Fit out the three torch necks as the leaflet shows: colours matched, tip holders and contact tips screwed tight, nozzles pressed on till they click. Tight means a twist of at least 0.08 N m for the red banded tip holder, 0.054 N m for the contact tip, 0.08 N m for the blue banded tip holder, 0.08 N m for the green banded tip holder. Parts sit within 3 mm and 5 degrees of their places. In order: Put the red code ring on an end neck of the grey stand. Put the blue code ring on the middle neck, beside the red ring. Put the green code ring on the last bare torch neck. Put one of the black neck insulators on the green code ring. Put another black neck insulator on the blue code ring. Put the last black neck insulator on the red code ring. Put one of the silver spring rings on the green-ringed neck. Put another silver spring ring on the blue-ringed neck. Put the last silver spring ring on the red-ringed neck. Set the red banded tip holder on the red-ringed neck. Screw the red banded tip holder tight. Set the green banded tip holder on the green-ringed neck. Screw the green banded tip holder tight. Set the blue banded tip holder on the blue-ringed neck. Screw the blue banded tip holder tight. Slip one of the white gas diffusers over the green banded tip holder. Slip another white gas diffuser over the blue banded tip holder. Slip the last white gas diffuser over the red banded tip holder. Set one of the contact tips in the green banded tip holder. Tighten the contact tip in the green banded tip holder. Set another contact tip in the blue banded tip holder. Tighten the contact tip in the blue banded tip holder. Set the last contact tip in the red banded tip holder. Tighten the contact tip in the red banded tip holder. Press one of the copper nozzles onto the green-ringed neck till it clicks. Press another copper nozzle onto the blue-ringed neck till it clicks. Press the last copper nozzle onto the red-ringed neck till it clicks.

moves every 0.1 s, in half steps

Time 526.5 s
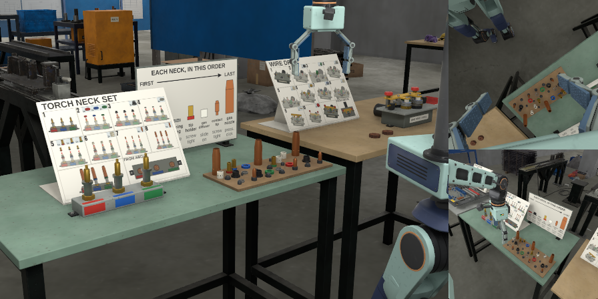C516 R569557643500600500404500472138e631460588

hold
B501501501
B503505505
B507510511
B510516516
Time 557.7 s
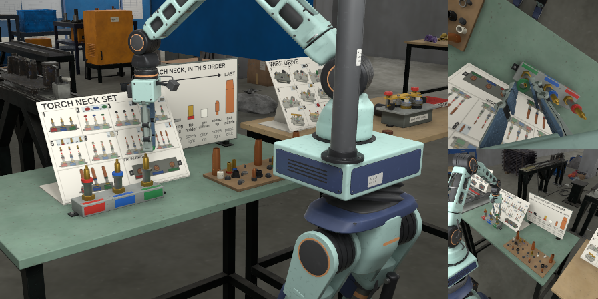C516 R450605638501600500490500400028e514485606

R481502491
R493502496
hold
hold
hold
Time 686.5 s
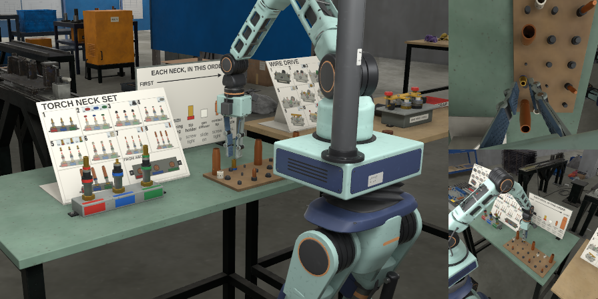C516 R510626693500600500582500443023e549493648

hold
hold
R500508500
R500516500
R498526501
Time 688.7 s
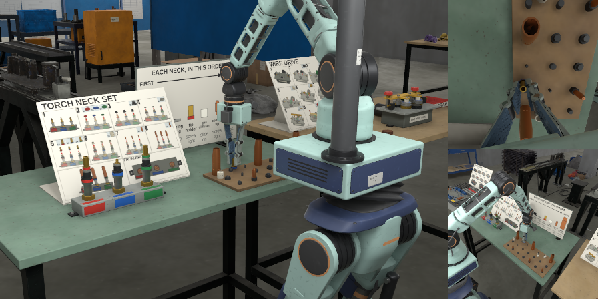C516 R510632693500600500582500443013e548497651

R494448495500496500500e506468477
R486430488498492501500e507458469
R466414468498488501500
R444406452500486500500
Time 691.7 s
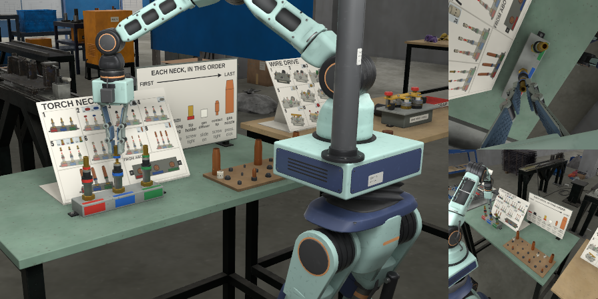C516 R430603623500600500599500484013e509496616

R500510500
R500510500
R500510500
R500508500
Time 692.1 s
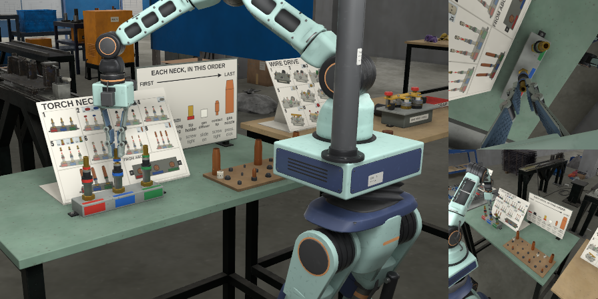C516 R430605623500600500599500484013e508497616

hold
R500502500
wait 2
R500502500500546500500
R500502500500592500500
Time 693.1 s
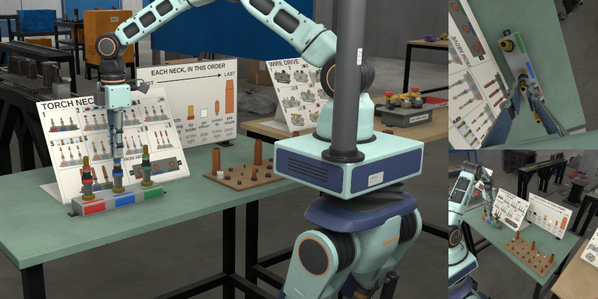C516 R430606623499600500544500410013e506495609

R498500499500610500500
R498500499500610500500
R498500499500610500500
R498500499500608500500
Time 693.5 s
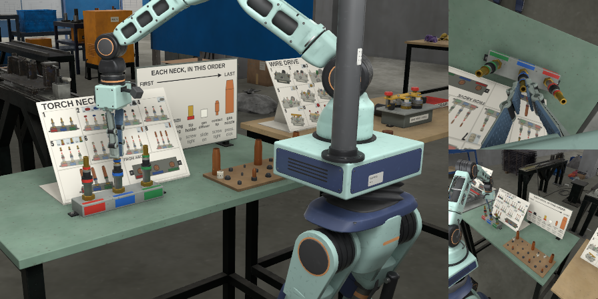C516 R430606623500600500463500407013e505495603

R498500499500610500500
R497500497500610500500
R497500497500608500500
R497500497501612502500
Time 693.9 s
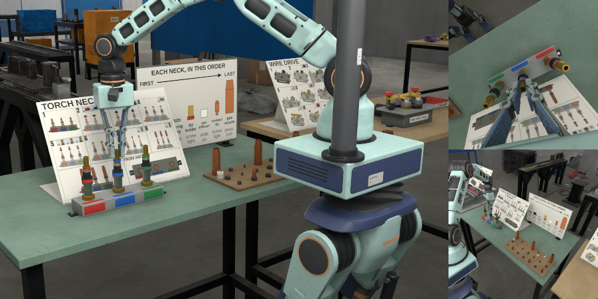C516 R430606623500600500406500465013e503495597

R497500497501610502500
R497500497500610500500
R496500495500608500500
R496500495501612502500
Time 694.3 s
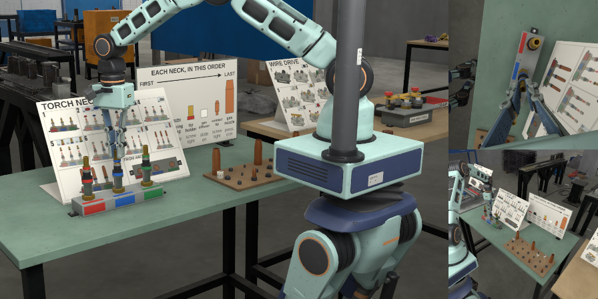C516 R430606623500600500411500546013e501496590

R496500495501610502500
R496500495501600502510e490510467
R496498495501562502509
R499500496500524500500
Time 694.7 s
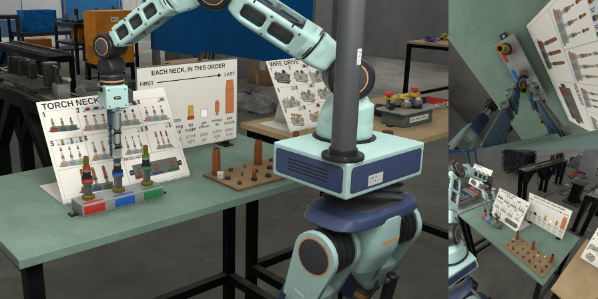C516 R430606623499600500460500592022e499498584

hold
R501502502500492500500
R500500500500456500500
R500500500500418500500
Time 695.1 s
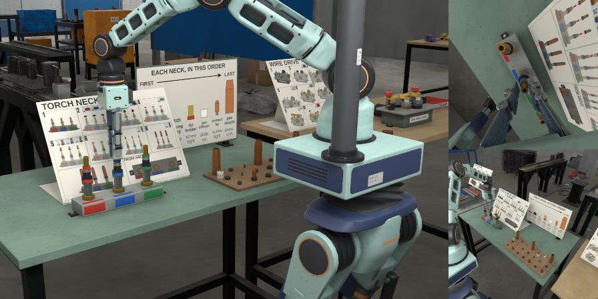C516 R430606623500600500449500586022e500498585

R501500502500402500500
R501500502500398500500
R500498500500400500500
R500500500500400500500
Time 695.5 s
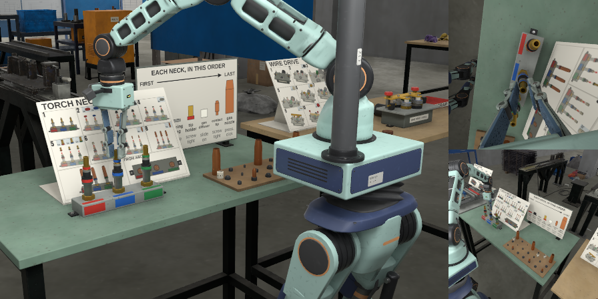C516 R430606623500600500404500528022e501496591

R500500500500398500500
R501500502500398500500
R501500502500398500500
R501500502500398500500
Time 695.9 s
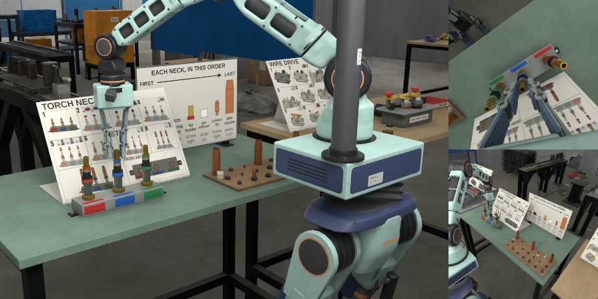C516 R430606623499600500412499453022e503495597

R500500500500398500500
R500500500500400500500
R500500500500400500500
R501502502499398498500
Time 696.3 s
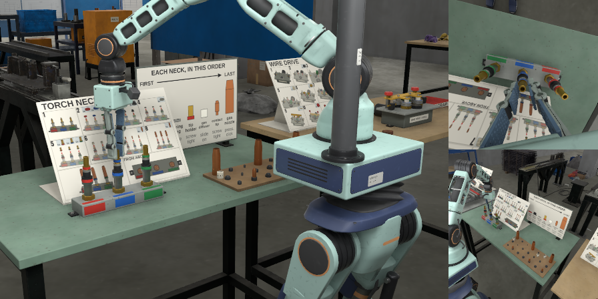C516 R430606623499600500469500405022e505495604

R501502502501398498500
R500500500500398500500
R501500498500398500500
R502500501500398500500
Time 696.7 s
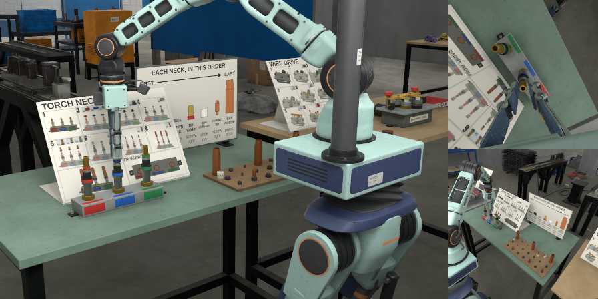C516 R430606623500600500545500411022e506496609

R500502500500400500500
R500502500500398500500
R500502500500398500500
R501500502500400500500
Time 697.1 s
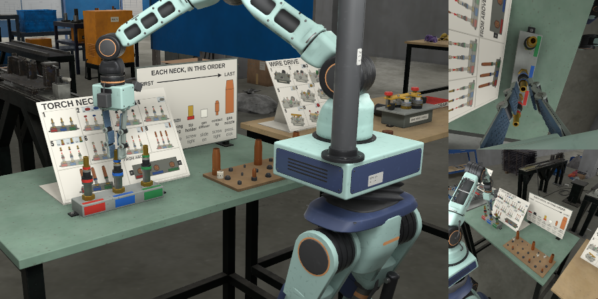C516 R430606623499600500594501467022e508497615

R501500502500398500500
R500500500499398498500
R502500499499398498500
R500500500500398500500
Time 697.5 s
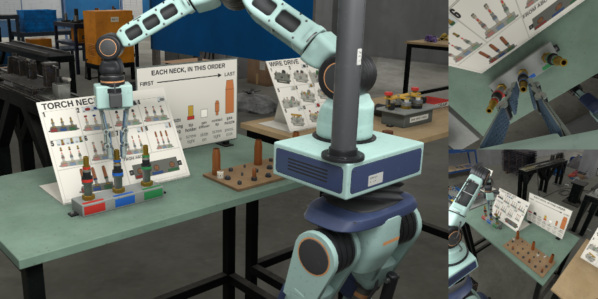C516 R430606623500600500591500542022e509500621

R502502499500398500500
R500502500500406500500
R498500501498442501500
hold
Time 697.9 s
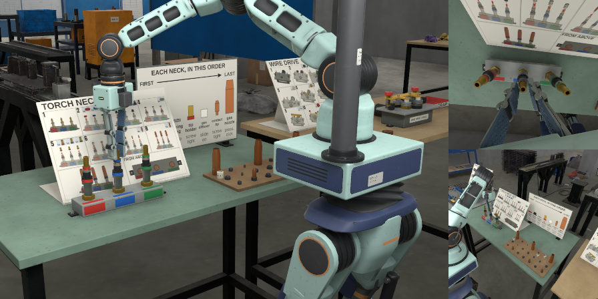C516 R430606623500600500548500588022e510502626

R500500500500498500500
R502500499500500500478
hold
hold
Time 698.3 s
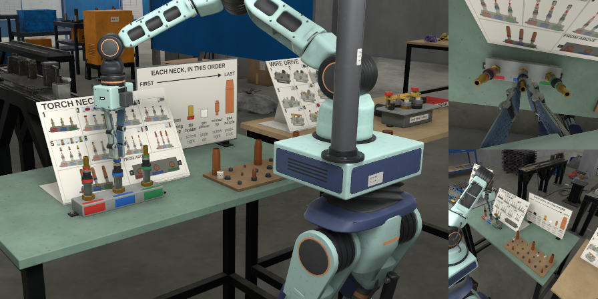C516 R430606623499600500546500589014e511502626

hold
hold
hold
hold
hold
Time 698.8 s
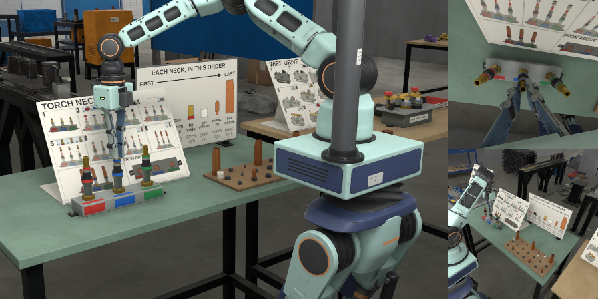C516 R430606623499600500547501588013e511502626

R501500502502544499500
R500500500502590499500
R500500500500608500500
R500500500500608500500
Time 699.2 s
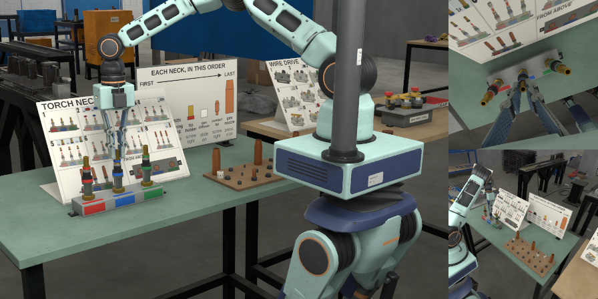C516 R430606623499600499590501544013e510500622

R500500500502608499500
R500498500502606499500
R500498500500606500500
R500498500500608500500
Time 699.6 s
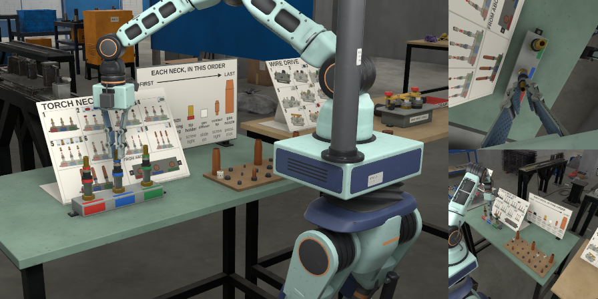C516 R430606623499600500594501465013e508497616

R500498500502608499500
R500498500500608500500
R500498500500606500500
R500498500500606500500
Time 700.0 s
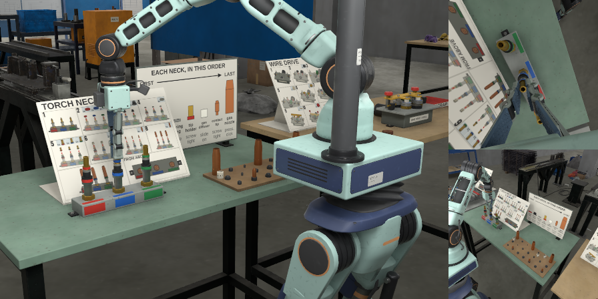C516 R430606623499600500540500408013e507496610

R499498498500608500500
R499498498500606500500
R499498498500608500500
R499498498500606500500
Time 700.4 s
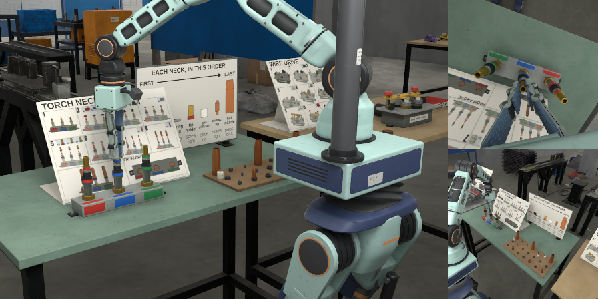C516 R430606623499600500460500408013e505495604

R499496498500606500500
R499496496500606500500
R499496496498608501500
R499496496498606501500
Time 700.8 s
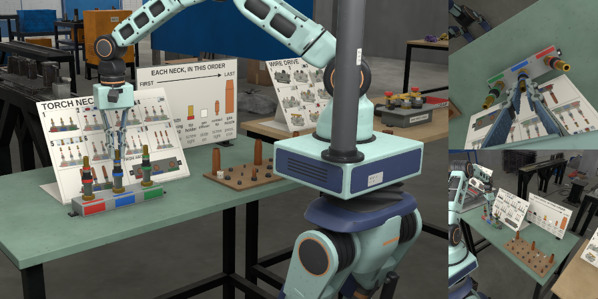C516 R430607623500600500406500465013e503495598

R498496494500606500500
R498496494501608502500
R496496495501606502500e491506463
R496496495500606500500
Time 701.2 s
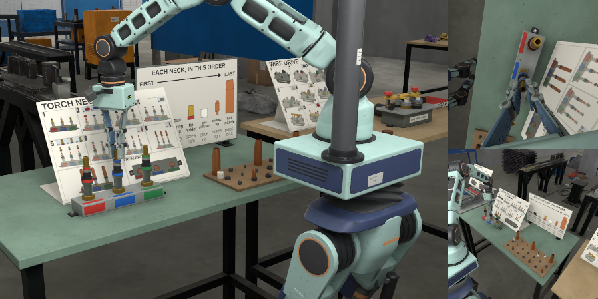C516 R431607624500600500410500543013e501496591

R496496493500606500500
R496496493501600502510
R496496493501562502509
R499498496500522500500
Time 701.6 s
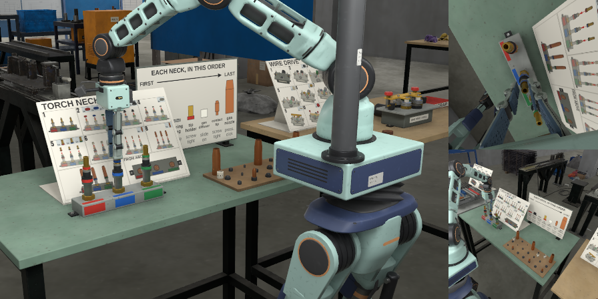C516 R430606622500600500448500586022e500498585

hold
R501502502500494500500
R500500500500458500500
R500500500500418500500
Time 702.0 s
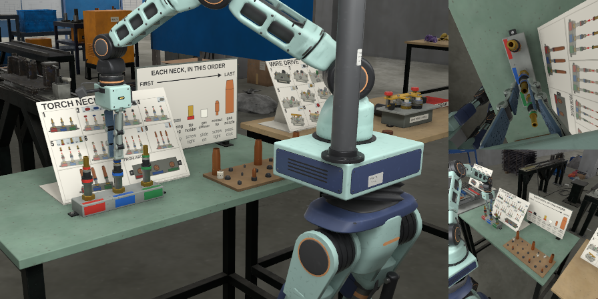C516 R430606623500600500431500573022e500498586

R501500504500402500500
R501500502500398500500
R500500500500396500500
R500500500500396500500
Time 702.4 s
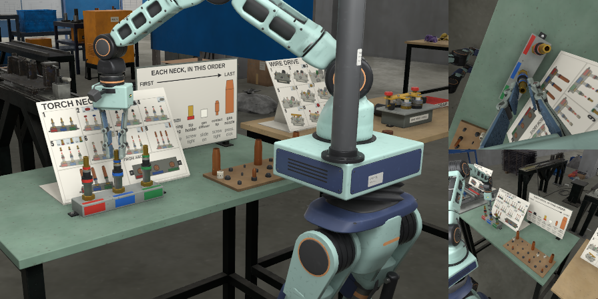C516 R430606623500600500400500504022e502496592

R502500501500400500500
R501500502500400500500
R500500500500396500500
R500500500500398500500
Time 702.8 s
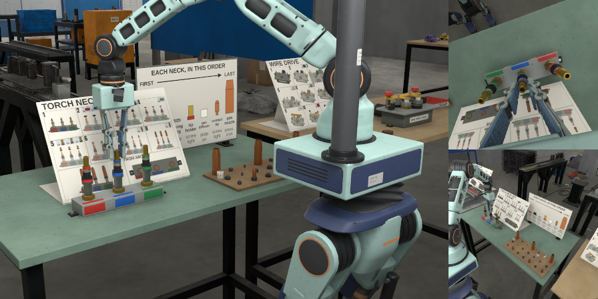C516 R430606623499600500426500433022e504495598

R501500502500400500500
R501500502500398500500
R500500500499396498500
R500500500499398498500
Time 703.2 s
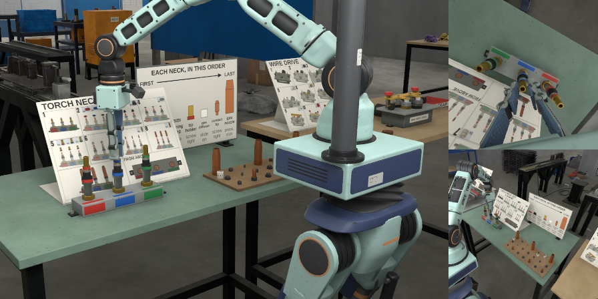C516 R430606623500600500493500400022e505495605

R500502500500400500500
R502502501500396500500
R502500499500398500500
R500500500500400500500
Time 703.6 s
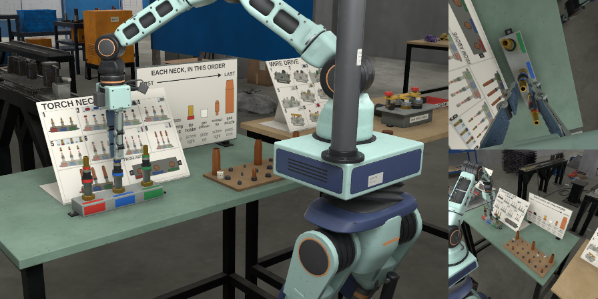C516 R430606623500600500564500423022e507496611

R500502500500398500500
R501502502500398500500
R501500502500398500500
R500500500500400500500
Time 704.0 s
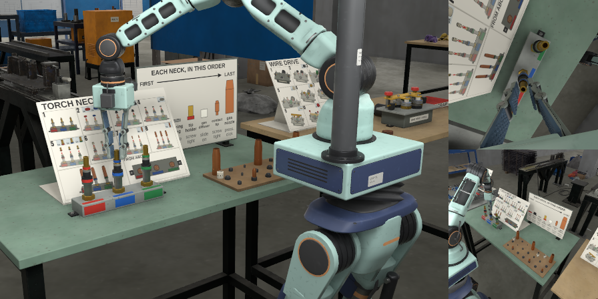C516 R430606623500600500600500491022e508498616

R500500500500400500500
R500500500500398500500
R500500500500396500500
R501502502500400500500
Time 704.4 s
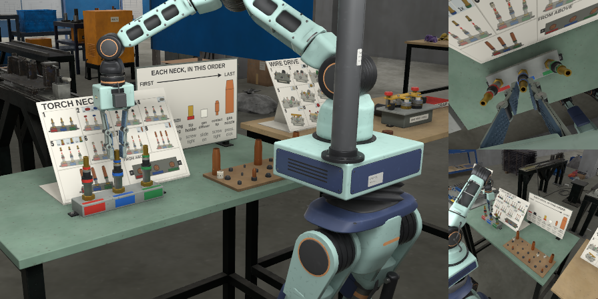C516 R430606623499600500578500562022e510500622

R502502501500400500500
R502500499500404500500
R500500500500438500500
hold
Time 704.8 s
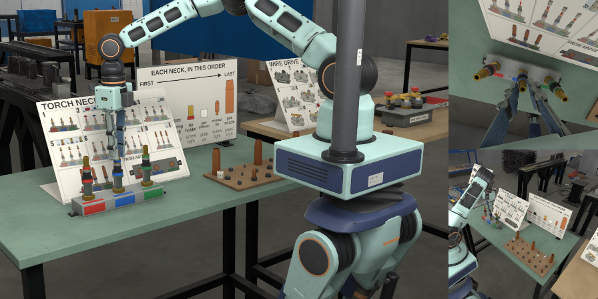C516 R430606623499600500533500594022e511503626

hold
R500500500500500500478
hold
hold
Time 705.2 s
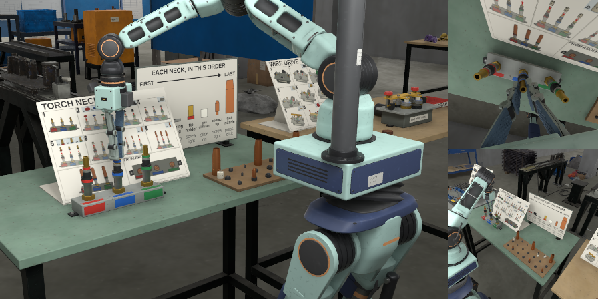C516 R430606623499600500533500594014e511503626

hold
hold
hold
hold
hold
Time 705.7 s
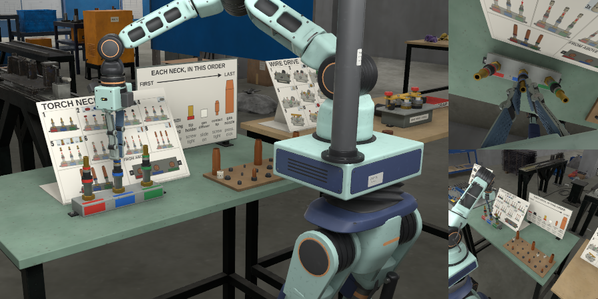C516 R430606623499600500533500594013e511503626

R501498502500548500500
R500498500500594500500
R500498500500608500500
R500498500500610500500
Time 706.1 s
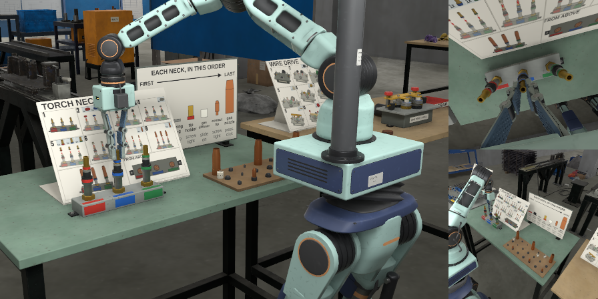C516 R430606623499600500584501555013e510501623

R500498500500610500500
R500498500500610500500
R500498500500608500500
R500498500500610500500
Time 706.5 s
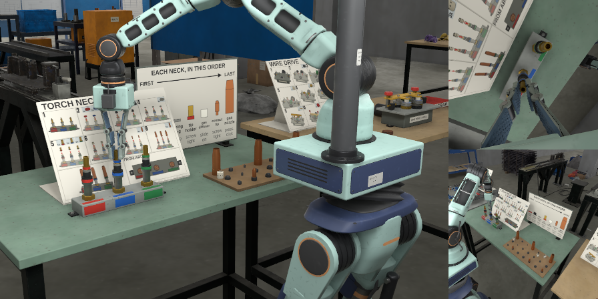C516 R430607623499600500597501476013e508498617

R500498500500612500500
R500496500500612500500
R500496500500608500500
R499496498500610500500
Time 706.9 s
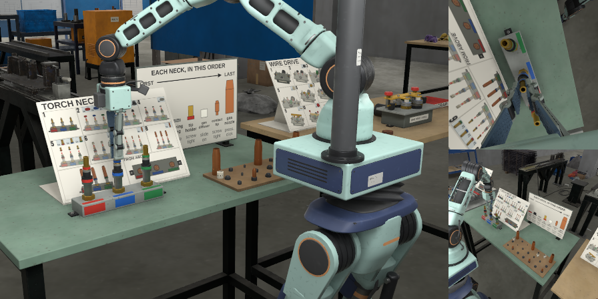C516 R430607623499600500547500412013e507496611

R499496498500608500500
R499496498500608500500
R499496498500610500500
R499496498500608500500
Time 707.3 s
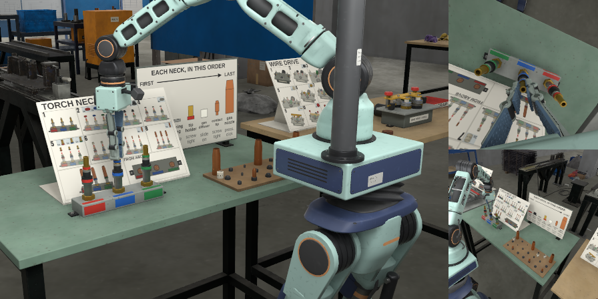C516 R430607623500600500466500406013e505495604

R499496498500608500500
R499496496500608500500
R499496496500608500500
R499496496500610500500
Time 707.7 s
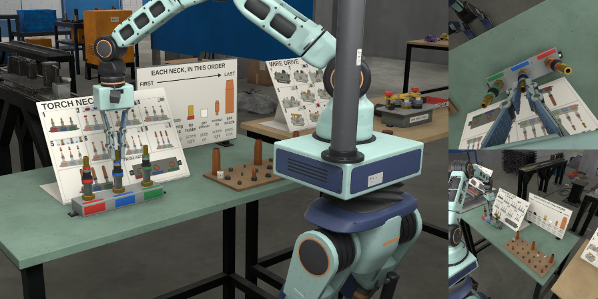C516 R430607623500600500408500460013e503495598

R497496497500612500500
R497496497501608502500
R496494495501608502500
R496494495501608502500
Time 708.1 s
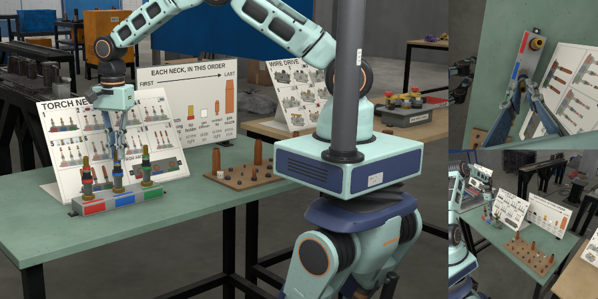C516 R430607623500600500408500540013e501496592

R496494495501608502500e491506463
R496494495499604502510
R496494495501564502509
R496494495501522502500
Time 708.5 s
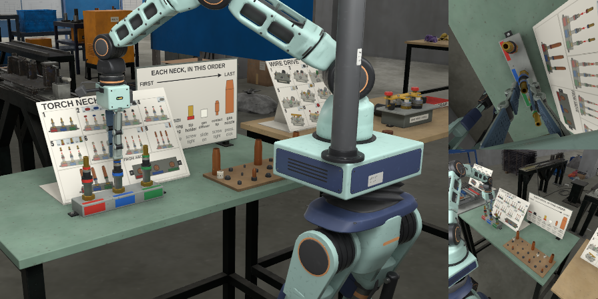C516 R430606623499600500447499585022e500498586

hold
R501504502500492500500
R500502500499456498500
R502500499499418498500
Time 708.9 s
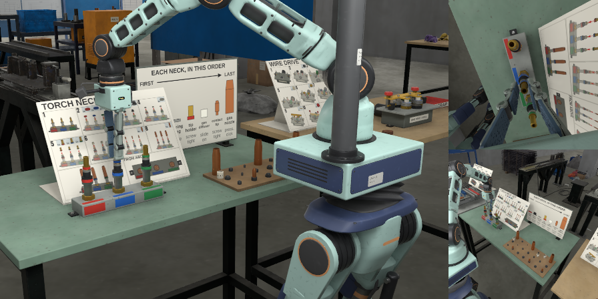C516 R430606623500600500430500572022e500498587

R502500501500402500500
R501500502500398500500
R501500502500398500500
R501502502500396500500
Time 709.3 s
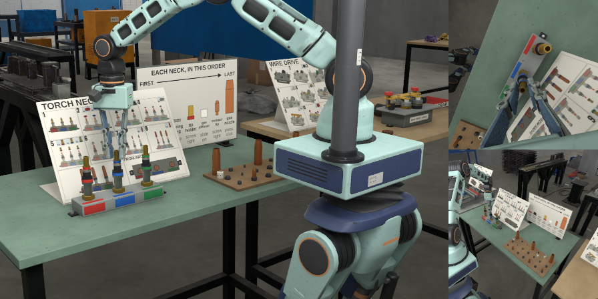C516 R430606623500600500400500503022e502496593

R500500500500398500500
R500500500500398500500
R500500500500400500500
R501500502500396500500
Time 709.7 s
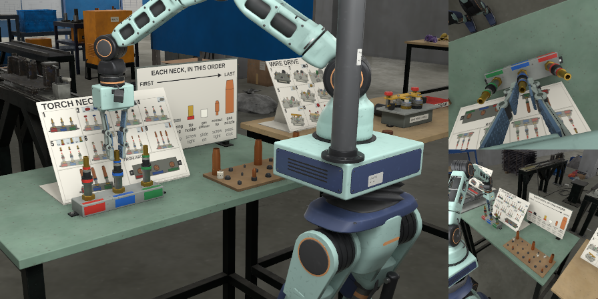C516 R430606623500600500426500432022e503495599

R501500502500398500500
R500500500500398500500
R500500500500400500500
R501500502500398500500
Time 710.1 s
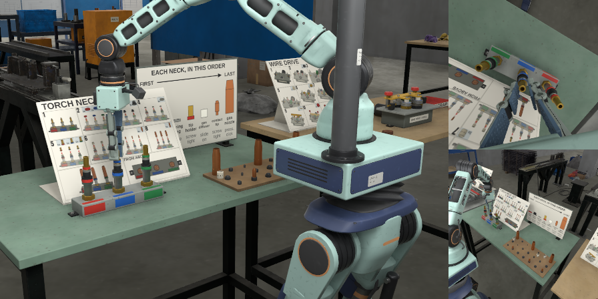C516 R430606623499600500494500400022e505495605

R501500502499398498500
R502500499499396498500
R502502499500400500500
R502502499500398500500
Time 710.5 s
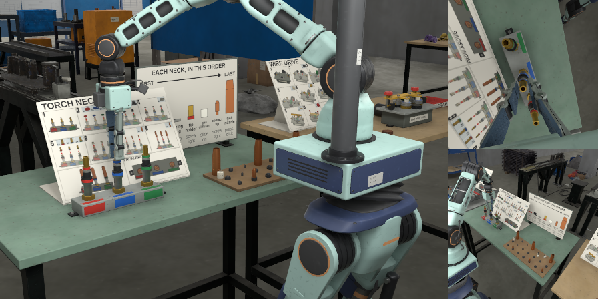C516 R430606623500600500566500425022e507496611

R500502500500398500500
R500500500500398500500
R501500502500400500500
R501500502500398500500
